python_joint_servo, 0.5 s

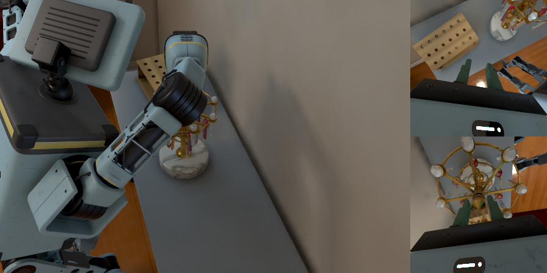R joints 158 6 -120 85 135 -75 163, 484 -3 317, 0 -1 -100, -98 19 0, 39. L joints -21 102 73 122 113 -80 -6, 424 309 344, 28 -34 -90, -79 -62 0, 33. Torso joints 404. Base. Camera -11 -860 1220, 38 56 -74, 85 -52 5
right.servo_j([2.762, 0.101, -2.088, 1.491, 2.353, -1.315, 2.848])
right.gripper.move(0.039)
left.servo_j([-0.360, 1.784, 1.274, 2.130, 1.977, -1.396, -0.101])
left.gripper.move(0.033)
torso.move(0.404)
base.move(0.000, 0.000, 0.000)

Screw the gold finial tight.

right.servo_j([2.659, 0.153, -1.941, 1.490, 2.214, -1.406, 2.346])
left.servo_j([-0.357, 1.785, 1.276, 2.129, 1.978, -1.398, -0.101])
torso.move(0.403)
